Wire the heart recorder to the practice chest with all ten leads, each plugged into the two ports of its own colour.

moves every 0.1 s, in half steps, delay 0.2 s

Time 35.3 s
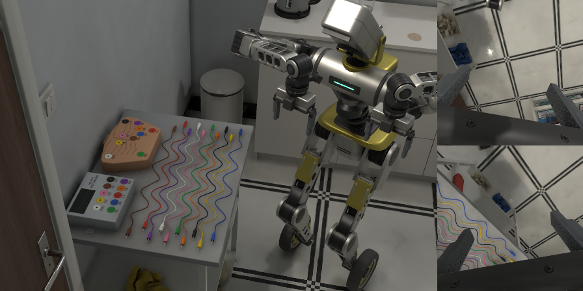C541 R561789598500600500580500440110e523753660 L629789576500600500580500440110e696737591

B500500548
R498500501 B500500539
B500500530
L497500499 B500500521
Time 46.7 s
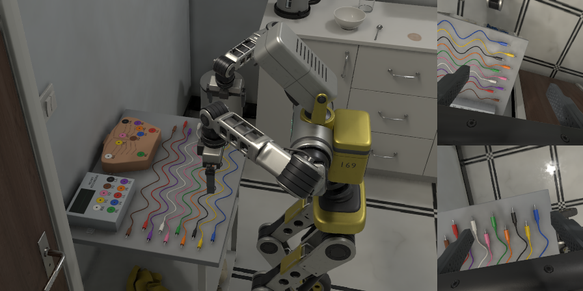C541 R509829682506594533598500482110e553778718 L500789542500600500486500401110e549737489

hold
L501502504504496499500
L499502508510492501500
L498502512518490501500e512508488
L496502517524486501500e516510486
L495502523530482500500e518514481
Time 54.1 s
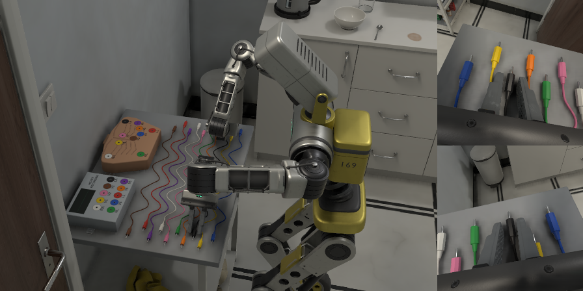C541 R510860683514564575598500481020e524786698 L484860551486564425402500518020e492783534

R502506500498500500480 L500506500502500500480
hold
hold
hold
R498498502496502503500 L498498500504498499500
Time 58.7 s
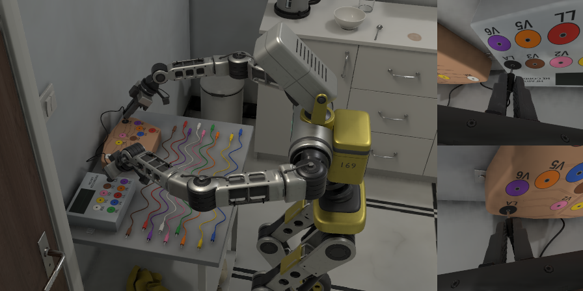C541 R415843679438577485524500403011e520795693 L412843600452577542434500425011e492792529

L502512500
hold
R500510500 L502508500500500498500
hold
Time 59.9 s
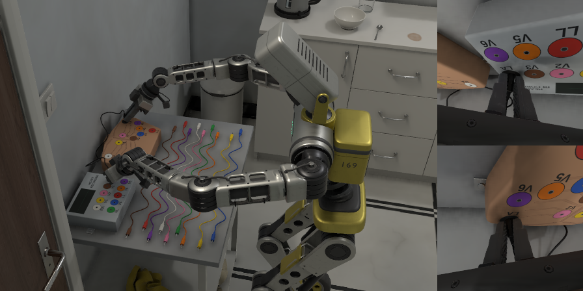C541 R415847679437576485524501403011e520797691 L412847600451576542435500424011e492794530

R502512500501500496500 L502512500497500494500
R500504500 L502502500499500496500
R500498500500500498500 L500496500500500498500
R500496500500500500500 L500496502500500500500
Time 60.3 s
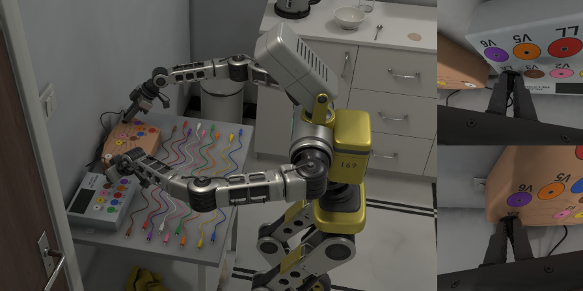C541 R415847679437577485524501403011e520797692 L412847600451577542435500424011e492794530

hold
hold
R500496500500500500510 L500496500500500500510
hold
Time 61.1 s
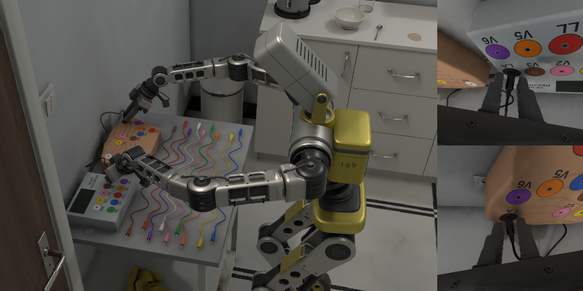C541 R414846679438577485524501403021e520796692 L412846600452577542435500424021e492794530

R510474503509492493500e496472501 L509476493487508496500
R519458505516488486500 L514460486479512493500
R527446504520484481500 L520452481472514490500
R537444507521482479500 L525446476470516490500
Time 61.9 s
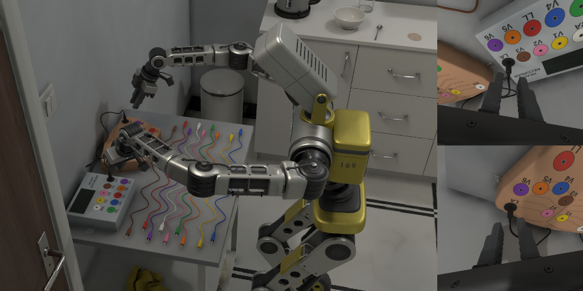C541 R425831680457590493543514411021e520784692 L419831594466591524423487438021e492782532

R568472509523480477500 L546470455466516489500
R570478510523482479500 L548478453466518489500
R570484508523480479500e521470517 L548484453468518488500
R572494508525480476500 L550492451468518488500
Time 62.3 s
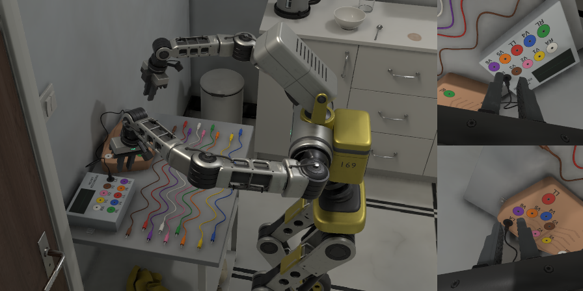C541 R439823682473596505558521421021e523777695 L429823585475597504414480453021e493774532

R574500508525480476500 L550500451466516487500e508478489
R574508508523482477500 L550508453466516487500
R572514508523482477500 L550516453466518489500
R570522506525480476500 L546526453466518489500
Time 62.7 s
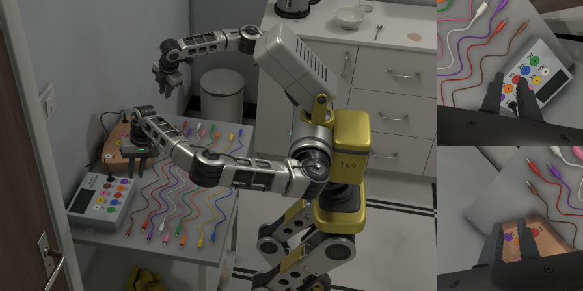C541 R454822684487597520573523435021e528772699 L439822574483597482407478470021e495769529

R566530507525480476500 L544534455468518488500
R562540507523482477500 L541540462468518488500
R557546506523482477500 L535546465466516489500
R549552505523480477500e493508497 L530554469466516489500
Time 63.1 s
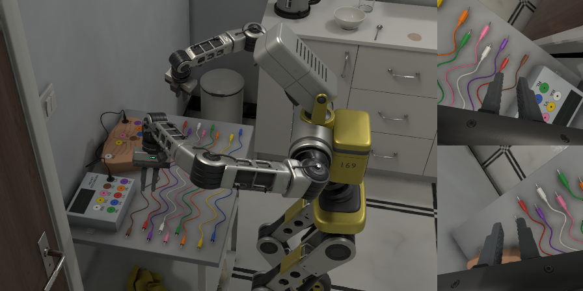C541 R469827686499593537585520451021e531771703 L450828564487591461403481489021e496768526

R543558506523480477500 L527560474466518489500
R535564503525480476500 L521564479468518488500e489526534
R527566502525482478500 L514564486468516488500
R516562502522484481500 L509558491470516490500
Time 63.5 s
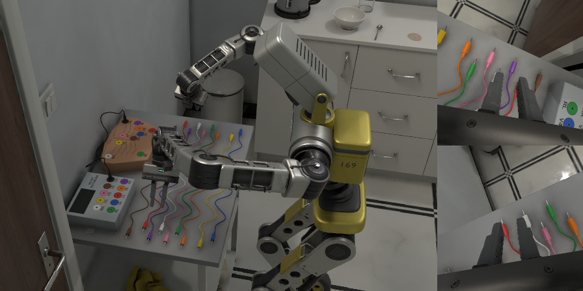C541 R480839687508585553594512467021e530774703 L456840558488580441401489505021e494772529

R508554501516486484500 L505550495477514491500
R504540501512488486500 L502538498483510494500
R502526502509492491500 L502526498487506496500
R500514500 L502514500
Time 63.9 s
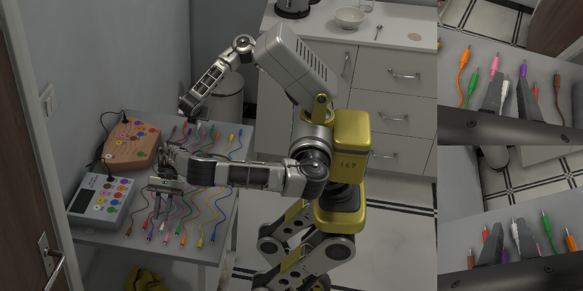C541 R483852688512574566598503479021e524780697 L458852556486567428402498518021e492779537

hold
R500500500500500500500
hold
R500502500 L498502500
R500518498 L498516500
R500532498 L498530502
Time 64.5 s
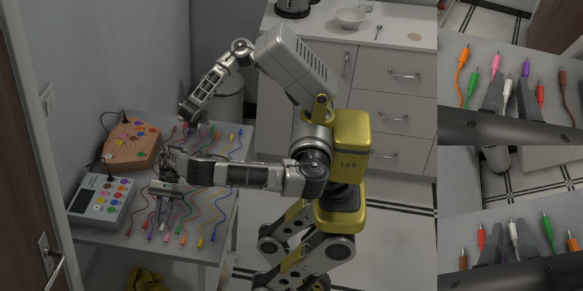C541 R483854688512572569598500482021e522782695 L458854556485565425402500519021e492783540

R500534500 L498532502498500500500
R500524500500502500500 L500522500
R500512500 L502512500
hold
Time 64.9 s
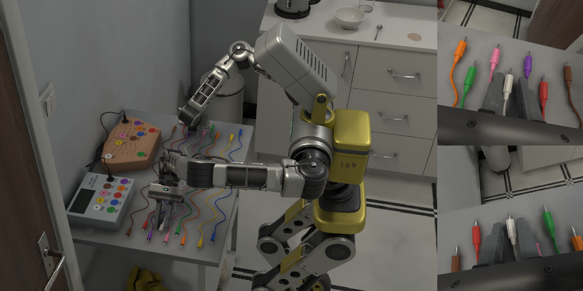C541 R483860688512572568598500482021e521785694 L457859556485564425402500519021e492786542

hold
R500504500498500500479 L500504500502500500480
hold
hold
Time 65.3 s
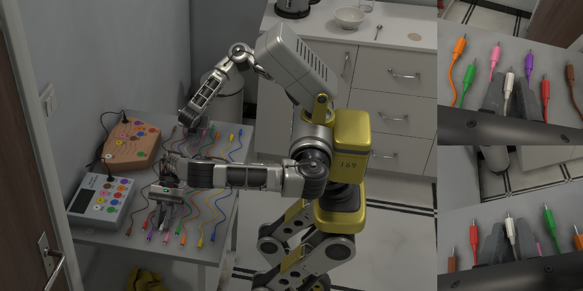C541 R483861688513571569598500481021e521786694 L457860556485564424402500519020e492787542

hold
R498496500496500503500e500488500 L498498500504498501500
R496480501493504507500e507480509 L498488500508496503500
R495458497488510512500 L498470500515492504500
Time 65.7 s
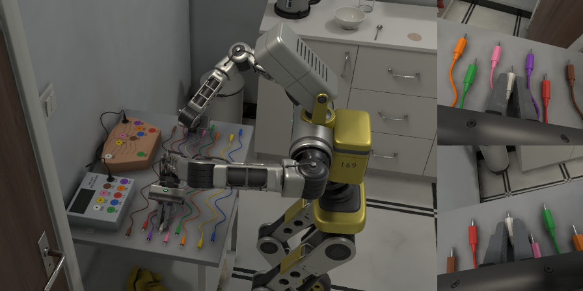C541 R484861688513572568598500481011e521786694 L458860556485564425402500519011e492787542

R493440493484514516500 L498456500523488507500e504458459
R484428486481516521500 L496448501527486508500
R473426478479518523500 L492444501530484510500
R464430471477518523500 L486442502530482510500
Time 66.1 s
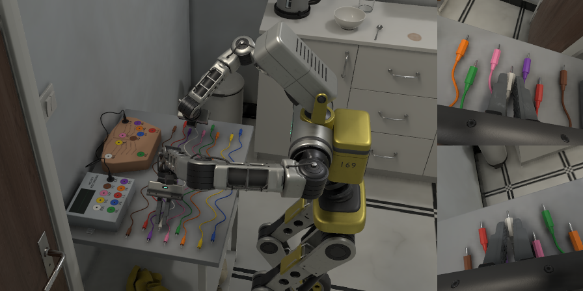C541 R482853687511578561597506475011e525781698 L457855556487572431401494513011e492781536

R457436466477518523500 L482442503530482510500
R452444460477518523500 L478446505530484510500
R445450457477520523500e490482483 L473448506530484510500
R441456454477520523500e487484480 L468450505530484510500
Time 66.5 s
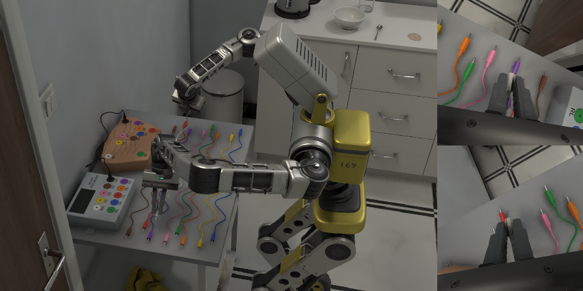C541 R475838681504589546590517460011e528775700 L455842557488584447401486499011e494774526

R439462452477518523500e482490476 L462454505530484512500
R438470450477518523500e482494476 L459458508530484512500
R436476450477518523500 L455462508530484510500
R434480449477518523500 L451468509532484510500
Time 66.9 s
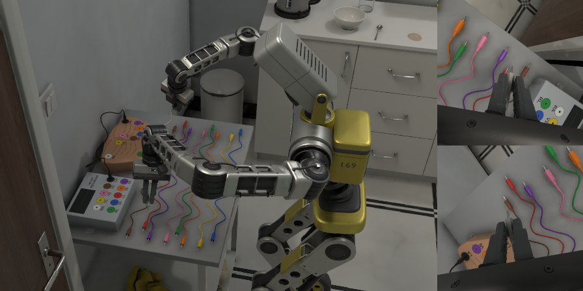C541 R463828671494595531579523444011e525772696 L448831558486593466404480483011e497770518

R432484447479518525500 L447474510532484512500e503500492
R432490447479518525500 L445482510530484512500e500502498
R432494447477518523500 L441488510530484510500
R432498449477518523500 L441496512530484510500
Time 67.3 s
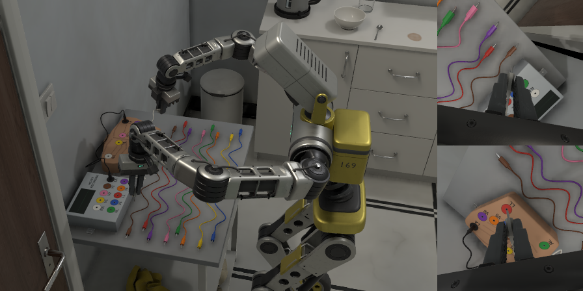C541 R448823660480597516566526429011e520772690 L437824560482597487408478466011e498770516

R432504449477518525500 L441504510530484512500
R432508449477518525500 L443510510530484512500
R432512449477520525500 L443518510532484512500
R432518449477520525500e481520462 L447526512532484512500
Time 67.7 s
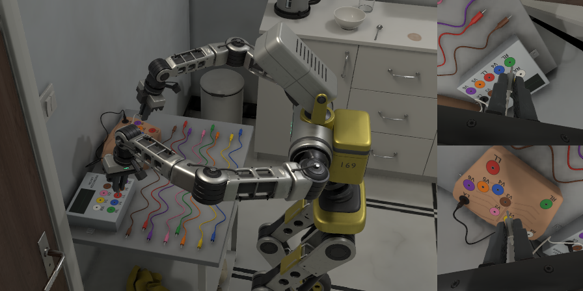C541 R434823648464593504551523417011e515776682 L425823562475597506415481451011e497774517

R434524451477518523500 L451534511530484512500
R437532454477518523500 L459540510530484510500
R440544458477518525500 L465546511530484510500
R449550467479518523500 L473548510528484510500e506536483
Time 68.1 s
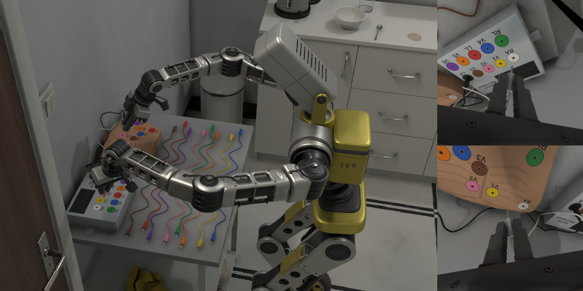C541 R419826637448586495535515407011e511781674 L413828564465591524423487437011e496781517

R462552477483516521500 L483546508526486510500e505530481
R476546487486512516500 L489536508521490507500e506530485
R485538494490508512500 L495526505515494504500e505524489
R492524499493504507500 L497516505508496503500
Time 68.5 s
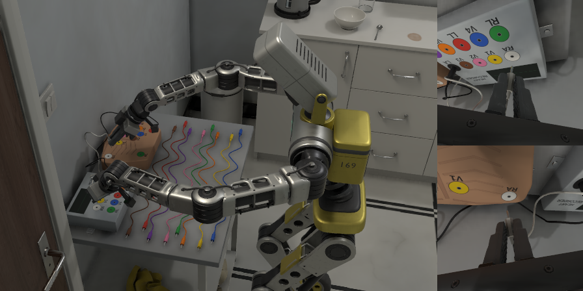C541 R408836630434575490520505402011e509789667 L407838567455581537432496427011e496789514

hold
hold
R500500500500500500500
R500502500
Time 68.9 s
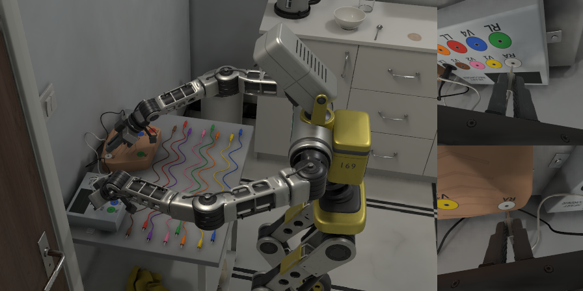C541 R406842629429570489516500401011e509794667 L406842567452577542435500424011e497793513

hold
R502502498 L500502498
R502508500 L500504498
R500512500 L500508500
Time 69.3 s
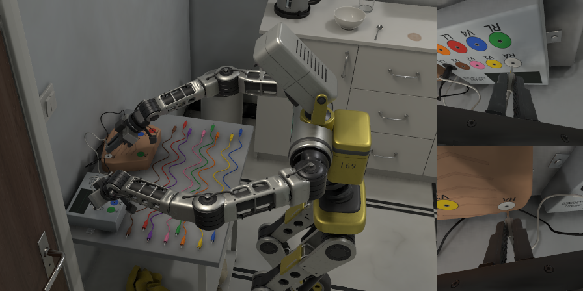C541 R406842629429570489516500401011e509794667 L406842567452577542435500424011e497793513

R500512502 L500512500
R500512500 L500514500
R500514500 L500514500
R502514500 L502514500
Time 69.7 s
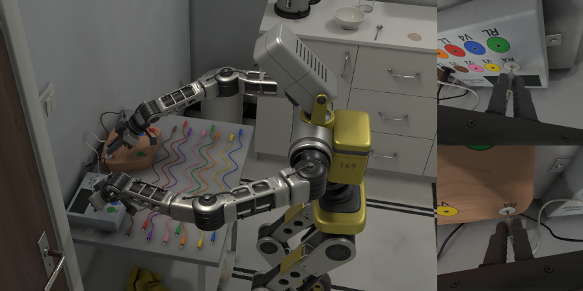C541 R406844629429570489516500401011e509795667 L406844567452577542434501425011e497793513

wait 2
R502510500
hold
R502516500 L500516498
R502526500501500494500 L502526498497500496500
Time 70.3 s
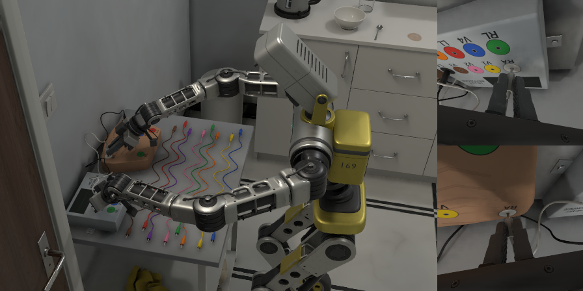C541 R406845629428569489516500401011e509796667 L406845567451576542435500424011e497794513

R504534499501500492500 L502536498495500495500
R506538501501500492500 L503540495493500493500
R506542501503500490500 L505544495
L505544495
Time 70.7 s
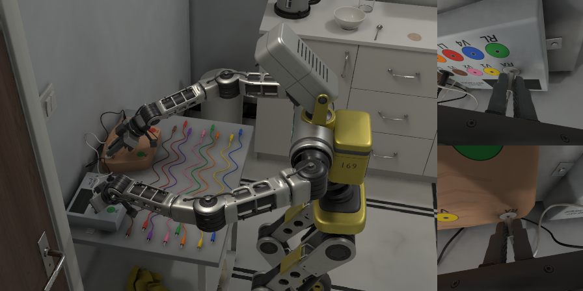C541 R406846629429569489516500401011e509797666 L406846567451576542435500424011e497795513

R506528499501500492500 L503530495
R504518499501500494500 L502518498497502492500
R502508500501500496500e500492500 L500508498497500496500
R500500500500500498500 L500500500500500498500
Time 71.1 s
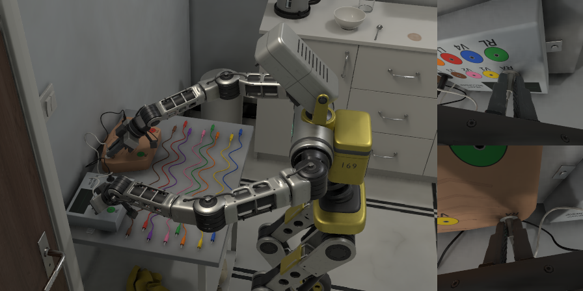C541 R406847629429569489516500401011e509797666 L406847567451577542435500424011e497796513

R500496498 L500496500
L500496500500500500500
hold
hold
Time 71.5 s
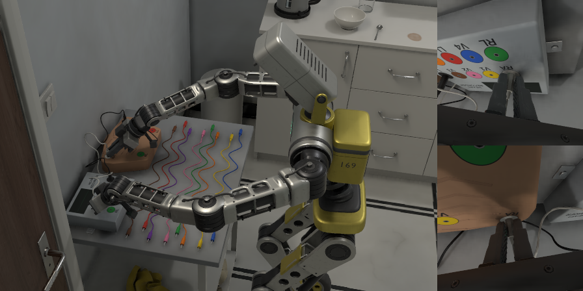C541 R406847629430570489516500401011e509796666 L406847567452577542435501424011e497795513

R500496498500500502510 L500496500500500500510
hold
R502498500
hold
R501500504 L500500500
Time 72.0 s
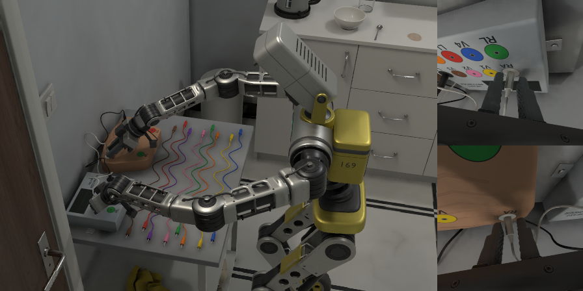C541 R406846629429570489516501401021e509796666 L406846567452577542435500424021e497795513

R507488503503496495500 L503490495494504499500
R515472504508494489500 L507478493487506496500
R525454507516490484500 L513464492481510493500
R536444509519486479500 L519454489477514491500
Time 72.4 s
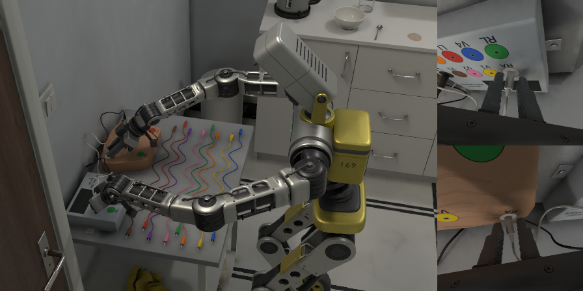C541 R407845629430571489517501401021e509795667 L406846567453578541434499425021e497794513

R547444518523482477500 L524450484473516492500
R554448525525482474500 L530450482468516490500
R561454530525482474500e509454523 L536452481468516488500
R565460533523482475500e512456527 L542454480470516488500
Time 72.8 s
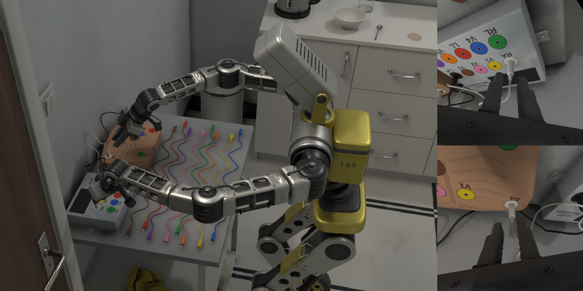C541 R414835632442581493528512405021e509787669 L410836564461586531427491432021e496787515

R568468537525482474500e514460526 L546462479470516490500e506456499
R568476539525482474500 L550468479468516490500
R570482541525482474500 L553474478468516490500
R571486542525484474500 L555480478470516488500
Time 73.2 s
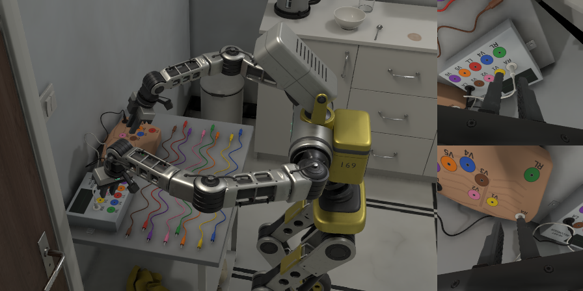C541 R428826639458591502543522413021e512777675 L419827560471595514418483445021e497777515

R571492544525484474500 L557488476470516488500
R571496544524482472500 L559494477470516488500
R571502544524482472500e518482524 L562500479470516488500
R571506544525482474500e518482524 L560508479468516490500
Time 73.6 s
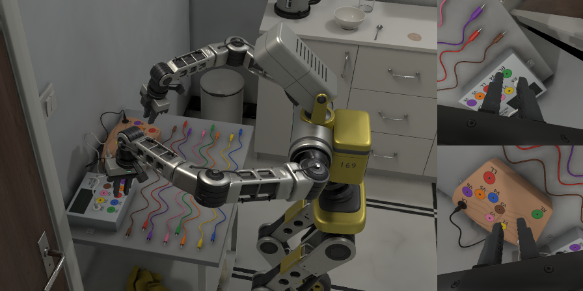C541 R443822648475596515559527424021e516772681 L431822555479598495411479460021e499771513

R571510544525484474500 L558516480468516490500
R569514545525484474500 L556522482470516488500e504490499
R567520545525482474500 L554530482470516488500
R567526543525482474500 L550536485470516488500
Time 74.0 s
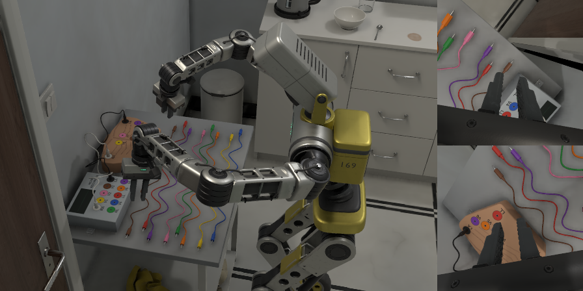C541 R458823657490595530574527438021e519769687 L444823551484595475405478476021e500769511

R564532541525482474500 L544542486470516488500
R560538540525482474500e507496509 L539548488470516490500
R556546539525484474500e502492500 L533552489468516490500
R553552533525484474500e495502495 L529556492468516488500
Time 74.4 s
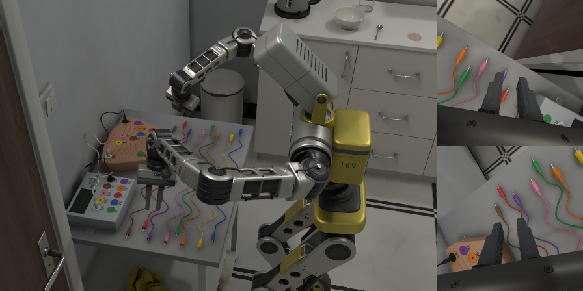C541 R473828667502588547586522454021e522770692 L455831547488589456402483493021e500769512

R544562528523482475500 L523560493470516488500
R536568523523482475500 L515560494470516490500
R525566517521484477500 L510554497475514491500
R514558510520488481500 L506546499479512493500
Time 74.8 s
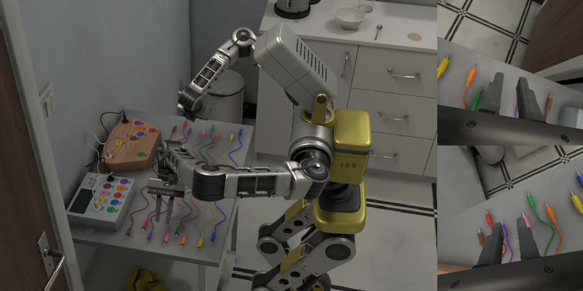C541 R484840674511577563594512469021e522771691 L461843545488577437401491508021e496773519

R505544503514490488500 L502534500483510494500
R500530500509494491500 L500524500487506496500
R500516500503496495500
L500502500
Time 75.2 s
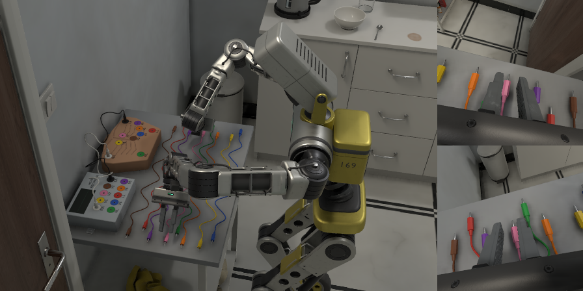C541 R488852677514566574598502480021e517779686 L462853545485566426402499518021e493780527

R500500500500500500500
L500500500500502500500
R500500500
R502502500 L500504500
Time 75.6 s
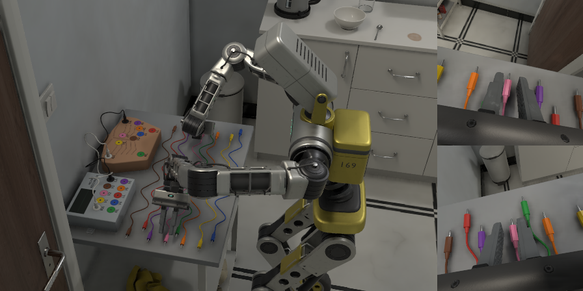C541 R488854677514564576598500481021e516780685 L462854545485564425402500519021e493781529

R502516500 L500516500e499504506
R500532500 L500530502e497514510
R500534500498500500500 L500532502e497516510
R500526500 L500524500
